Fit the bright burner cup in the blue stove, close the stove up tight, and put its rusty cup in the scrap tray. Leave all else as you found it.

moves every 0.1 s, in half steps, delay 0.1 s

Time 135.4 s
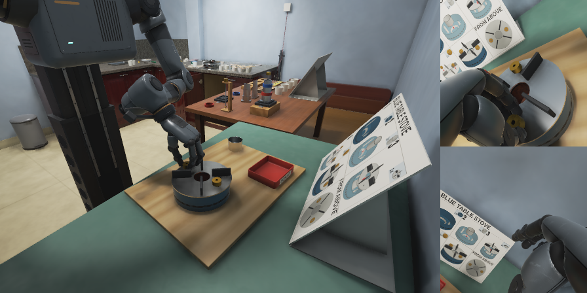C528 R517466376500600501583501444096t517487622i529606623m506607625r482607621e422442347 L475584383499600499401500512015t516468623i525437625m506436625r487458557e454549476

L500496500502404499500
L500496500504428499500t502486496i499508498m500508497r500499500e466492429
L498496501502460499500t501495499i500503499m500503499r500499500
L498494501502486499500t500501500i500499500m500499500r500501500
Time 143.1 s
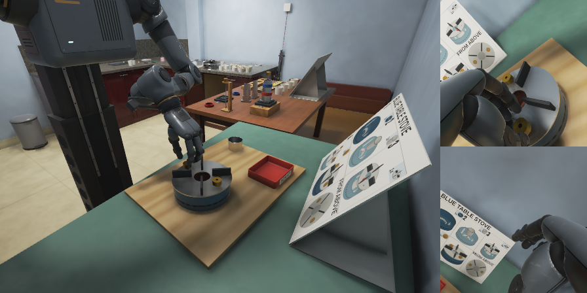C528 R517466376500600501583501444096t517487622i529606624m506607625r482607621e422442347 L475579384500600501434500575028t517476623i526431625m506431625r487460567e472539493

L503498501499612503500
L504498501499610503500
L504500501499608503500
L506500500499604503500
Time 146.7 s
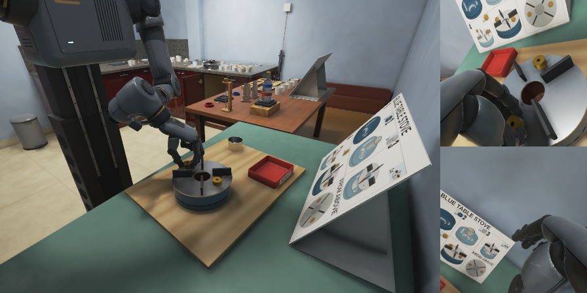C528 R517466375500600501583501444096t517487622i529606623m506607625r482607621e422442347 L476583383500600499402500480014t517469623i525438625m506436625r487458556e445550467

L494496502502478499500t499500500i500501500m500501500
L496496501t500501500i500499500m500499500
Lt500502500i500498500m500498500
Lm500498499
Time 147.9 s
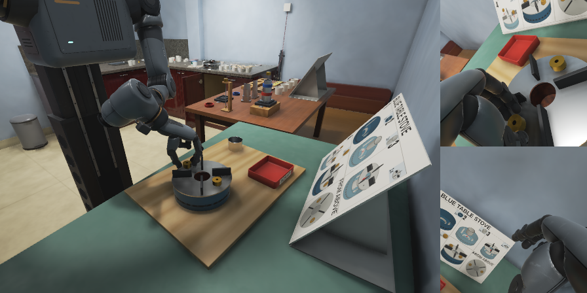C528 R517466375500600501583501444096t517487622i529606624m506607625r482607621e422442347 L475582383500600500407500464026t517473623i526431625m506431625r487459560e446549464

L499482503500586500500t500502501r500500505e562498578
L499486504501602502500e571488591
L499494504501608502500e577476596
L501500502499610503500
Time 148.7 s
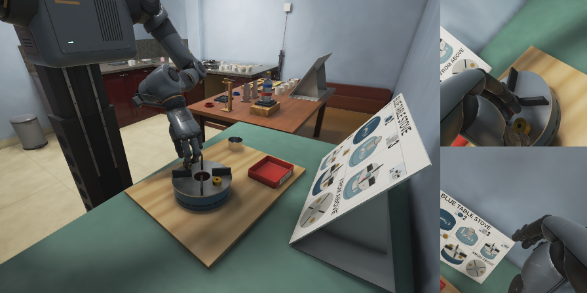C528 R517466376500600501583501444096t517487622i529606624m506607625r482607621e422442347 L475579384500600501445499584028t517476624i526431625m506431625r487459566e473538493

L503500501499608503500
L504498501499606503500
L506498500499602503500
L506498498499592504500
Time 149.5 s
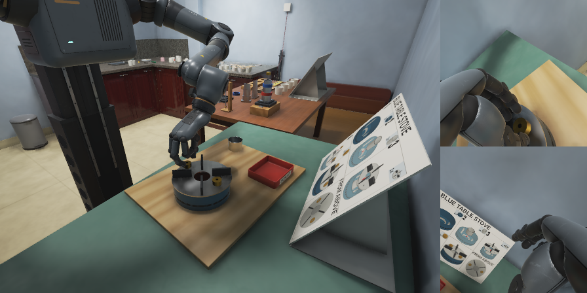C528 R517466375500600501583501444096t517487622i529606624m506607625r482607621e422442347 L475579384501600500570499572028t517476624i526431625m506431625r487459566e499507485

hold
hold
L500514500
L500524500t500496500i500503500m500504500
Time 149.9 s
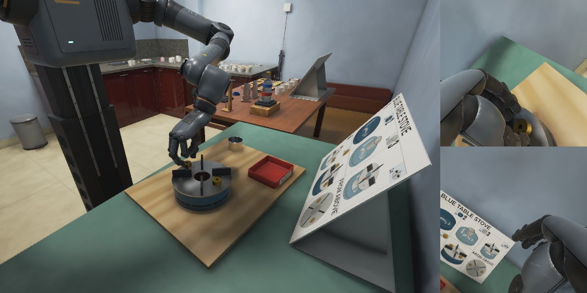C528 R517466376500600501583501444096t517487622i529606624m506607625r482607621e422442347 L475579384500600499572501569028t517476624i526431625m506431625r487459566e499508484

L498522501t500494500i499506500m500506500
L498514501t500494500
Lt500494500i499506500m500506500
Lt500500499i499506500m500501500
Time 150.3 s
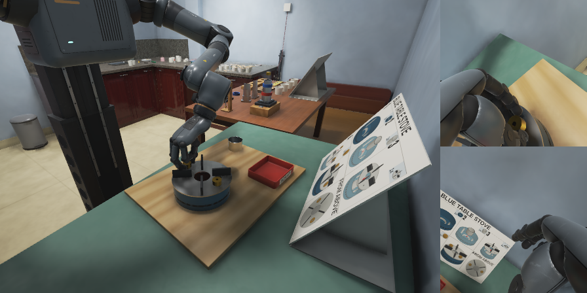C528 R517466376500600501583501444096t517487622i529606624m506607625r482607621e422442347 L475583384500600500572501569019t517471624i525436625m506435625r487459566e498509483

Lt500495498i500503499m500503498
L500502500502496499500t501487496i500505498m500506497r500500498
L503502501502478499500t502481495i499507497m500509496r500500497
L503500501499456498500t502485496i500506498m500507498
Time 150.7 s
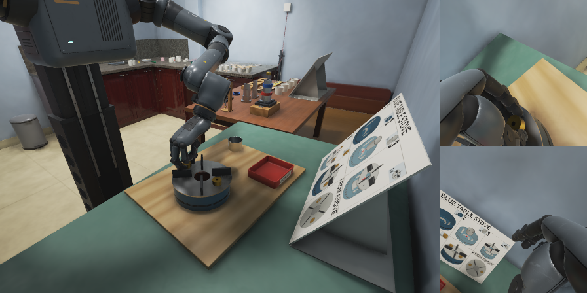C528 R517466375500600501583501444096t517487622i529606623m506607625r482607621e422442347 L475583384500600500570500572016t517470623i525438625m506437624r487459565e498510484

L500500500499432498500r500500497
L498500501500414500500t501485495i499508497m500508497r500500497
L497500499500402500500t502483495i499510497m500509496
L499502498500396500500t503482494m500510495r500500497e414606537
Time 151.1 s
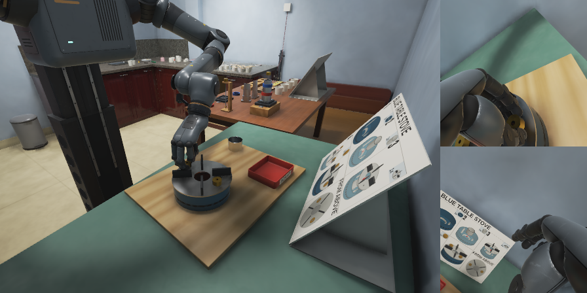C528 R517466376500600501583501444096t517487622i529606623m506607625r482607621e422442347 L475583384500600500525500597015t516468623i525437625m506436625r487459561e491519495

L499502498499390498500
L499500498501390497500r500499497
L499498498501390497500e409580458
L499498498502390499500
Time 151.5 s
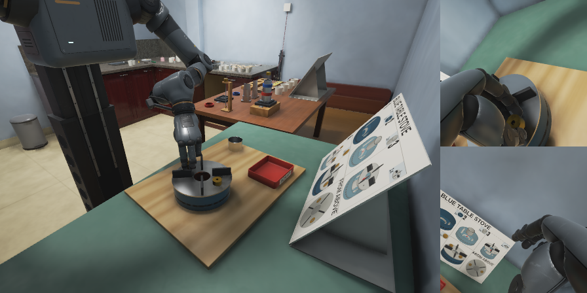C528 R517466376500600501583501444096t517487622i529606623m506607625r482607621e422442347 L475583384500600500457500590015t517469623i525438625m506437625r487459559e475536496

L499498498502390499500r500499498
L499496498501390497500e419540410
L499496498501390497500
L499496498502392499500
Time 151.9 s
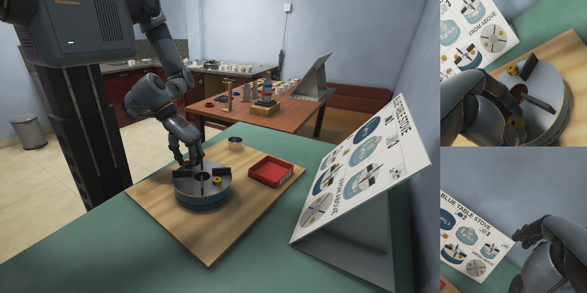C528 R517466376500600501583501444096t517487622i529606623m506607625r482607621e422442347 L475583383499600499405500531015t517469623i525438625m506437625r486458556e457548481

L499496498502408499500
L497496499502430499500t502484495i499509497m500509497e469492431
L497494499502458499500t501493498i500504499m500504499
Lt500501500i500499500m500500499
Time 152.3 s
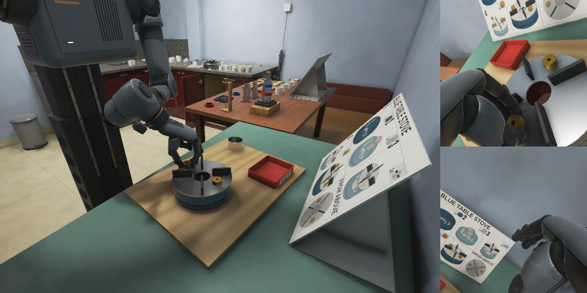C528 R517466375500600501583501444096t517487622i529606623m506607625r482607621e422442347 L476583383500600499406500465015t517469623i525438625m506437625r486457556e445549463

L498494501m500499499
Lt500501500i500498500m500499500
Lt500502500i500498500m500498500
Lt500504500i500497500m500497500
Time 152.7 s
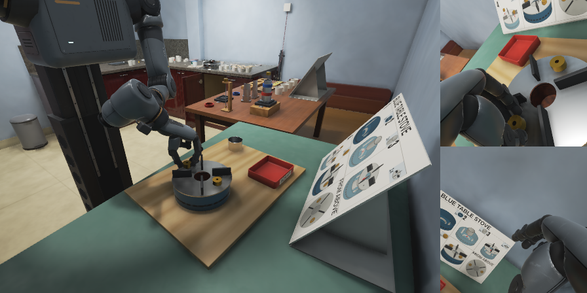C528 R517466376500600501583501444096t517487622i529606624m506607625r482607621e422442347 L476583383500600500409500458019t516471623i525435625m506435625r486457556e444549461

Lt500505500i500495499m500496499r500501505
Lt500503500
Li500498500m500499500r500501505
Lr500501505
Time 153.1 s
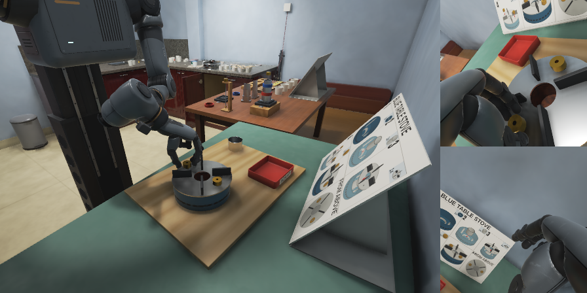C528 R517466376500600501583501444096t517487622i529606623m506607625r482607621e422442347 L475583383500600500409500458028t516475623i526430624m506431624r487459560e444549461

L500494500500514500500r500501505
L498486501500536500500i500501500r500501505
L499482503500564500500e546502558
L501482504501588502500e566496578
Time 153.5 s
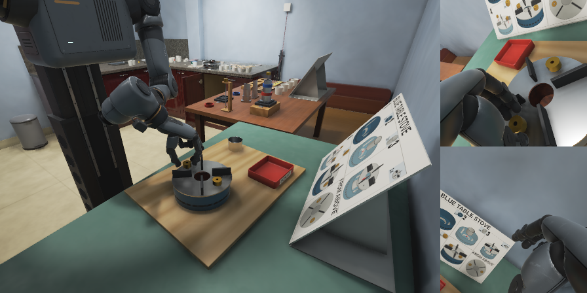C528 R517466375500600501583501444096t517487622i529606624m506607625r482607621e422442347 L475581383500600500405500470028t516475623i526430625m506431625r487460565e446549464

L501488504501600502500e572486589
L499496504501604502500e574476593
L499500503498604501500
L499500503498604501500
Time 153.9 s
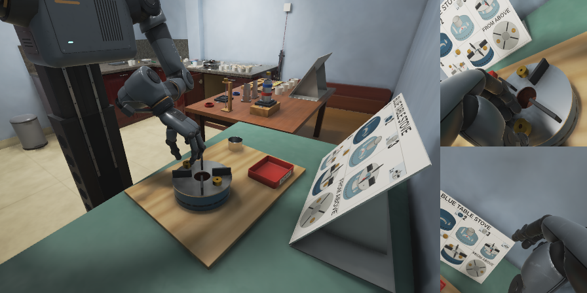C528 R517466376500600501583501444096t517487622i529606623m506607625r482607621e422442347 L475579384500600501412500547027t516475623i526431625m506431625r487460567e465544486

L501500502499604503500e579440567
L503500501499604503500
L503500501499604503500
L503498501499604503500
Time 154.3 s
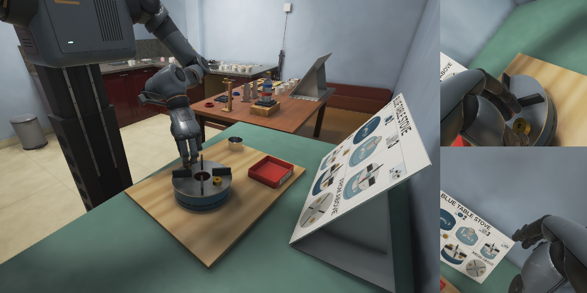C528 R517466376500600501583501444096t517487622i529606624m506607625r482607621e422442347 L475579384501600501470500595027t516475623i526431625m506431625r487460567e482530497

L504498501499604503500
L506498500499600503500
L506498498501586502500
L504496499501568502500
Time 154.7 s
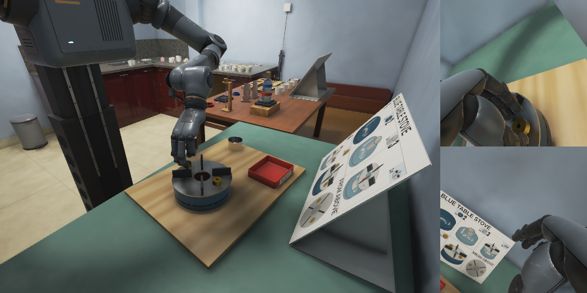C528 R517466376500600501583501444096t517487622i529606624m506607625r482607621e422442347 L475579384501600500543500590027t516475623i526431625m506431625r487460567e497511490

L500496500501542504500
L500498500501518502500
hold
hold
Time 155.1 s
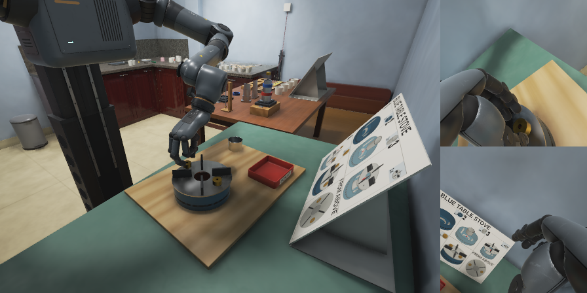C528 R517466375500600501583501444096t517487622i529606623m506607625r482607621e422442347 L475579384501600500564500576027t516475623i526431625m506431625r487460567e499508486

hold
L499512498
L499522498t500498500i500503500m500503500
L499522498t500495500i499506500m500505500
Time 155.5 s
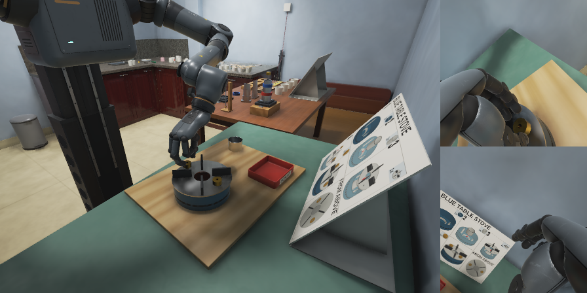C528 R517466376500600501583501444096t517487622i529606623m506607625r482607621e422442347 L475580384500600500565500576027t516475623i526431625m506431625r487460567e498509486

L500514500m500505500
Lt500496500i499506500m500505500
Lt500501500i499506500m500505500
Lt501499500i500502500m500501500
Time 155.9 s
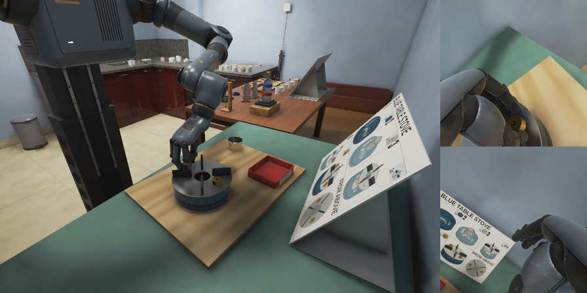C528 R517466376500600501583501444096t517487622i529606623m506607625r482607621e422442347 L475583384500600500564500576019t516472624i525436625m506436625r487460567e498510485

L500502500500496500500t501492498i500504498m500503498r500500499
L501502502500474500500t502483495i500506497m500506497r500500497
L501500502500450500500t502479493i499509496m500508496
L500500500500428500500t502481494r500500497
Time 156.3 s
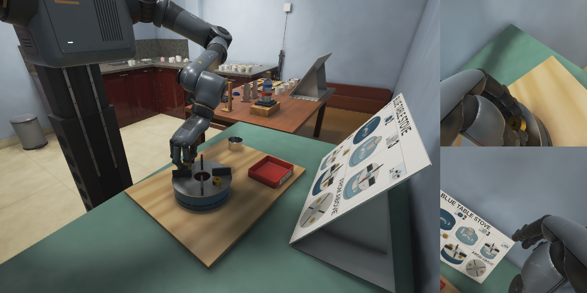C528 R517466375500600501583501444096t517487622i529606623m506607625r482607621e422442347 L475583384500600500558500581017t516471623i525438624m506437624r487460566e498511487

L499500498500412500500m500509496r500500497e445574547
L499500498500398500500i499509497r500500497
L499502498502386499500r500500497
L499500498501380497500r500500497
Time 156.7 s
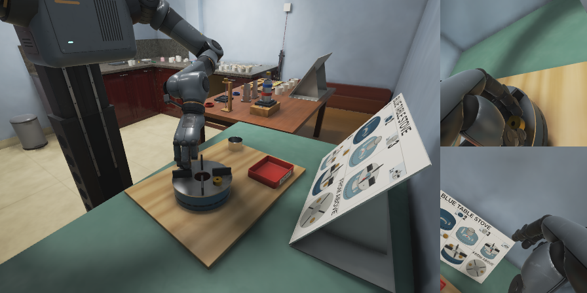C528 R517466376500600501583501444096t517487622i529606623m506607625r482607621e422442347 L475583384499600500491500600015t516469623i525438624m506436624r487460562e482530497

L499498498501378497500
L499498498501378497500m500510496r500499497e400574434
L499498498501378497500
L499496498501380497500e413540400
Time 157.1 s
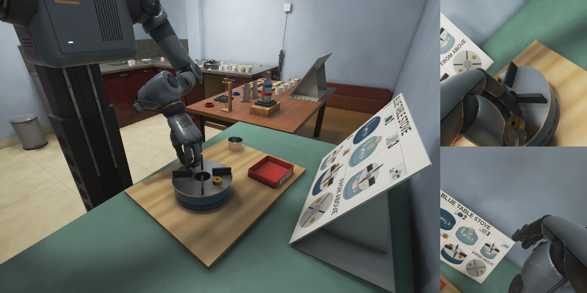C528 R517466376500600501583501444096t517487622i529606623m506607625r482607621e422442347 L475583383499600500423500564015t516469623i525438624m506437624r487460559e465544489

L499496498502380499500
L499498498502392499500r500499499
L495500498504416499500e451496418
L497498499504448499500e485490446
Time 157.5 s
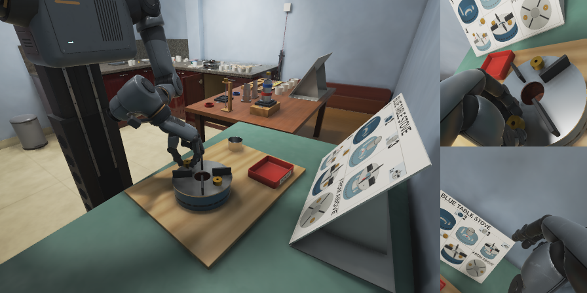C528 R517466376500600501583501444096t517487622i529606624m506607625r482607621e422442347 L476583383500600499403500476015t516469623i525438624m506437624r487458557e445549465

L498494501502476499500
L501490502
L501490502
L499492498
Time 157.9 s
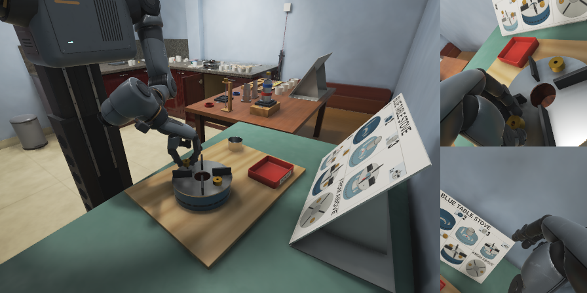C528 R517466376500600501583501444096t517487622i529606623m506607625r482607621e422442347 L476582383501600500408500460015t516469623i525438624m506437624r487458556e445549462

L497496499
hold
hold
hold
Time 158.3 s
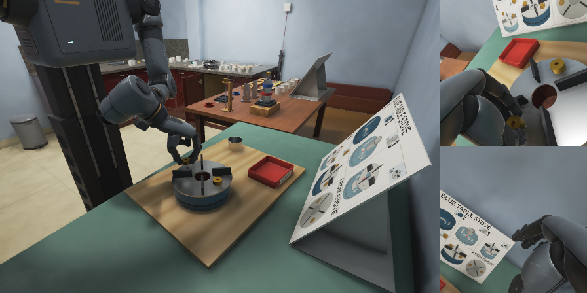C528 R517466376500600501583501444096t517487622i529606623m506607625r482607621e422442347 L475581383500600500408500461015t516469623i525438624m506437624r487458556e445548461

L500488500e482502496
L497476499500504500500e470504494
L490468502500514500500e482504504
L482466504500528500500
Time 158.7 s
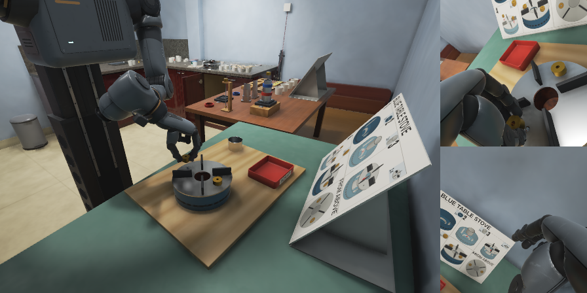C528 R517466375500600501583501444096t517487622i529606623m506607625r482607621e422442347 L475577383500600500406500465015t516469623i525438624m506437624r487458556e441549461

L471474508500546500500
L461486510500562500500
L455496512500572500500
L455500510501576502500
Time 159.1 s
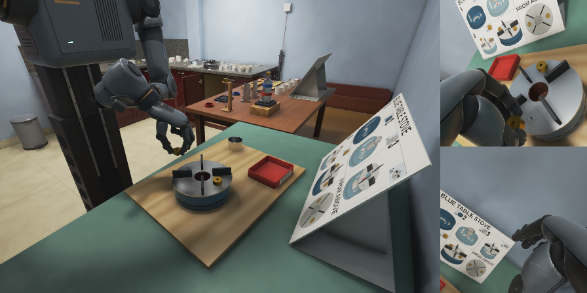C528 R517466376500600501583501444096t517487622i529606623m506607625r482607621e422442347 L467573385501600500400501507015t516469623i525438624m506437624r487458556e445551473

L453502511501576502500
L453502511501576502500
L455504510501574502500
L459508510499568503500
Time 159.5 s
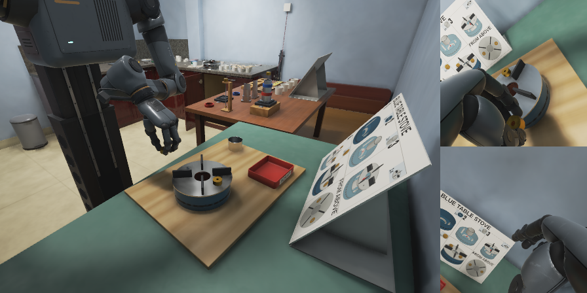C528 R517466376500600501583501444096t517487622i529606624m506607625r482607621e422442347 L457573387500600501419500559015t516469623i525438624m506437624r487458556e452549487

L469524509498552501500
L479542506500534500500
L488560502501518502500
L496568499
